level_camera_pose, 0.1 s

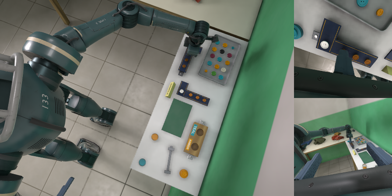R -172 674 -126, 49 8 87, 87 3 -50, 110. L 217 993 466, -2 100 1, -20 0 -98, 0. Base. Camera 1847, 0 97 23, 100 0 0
R457669219549508587587503450110 L554748367498600501480500402000 B500500500

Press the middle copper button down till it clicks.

L554748365
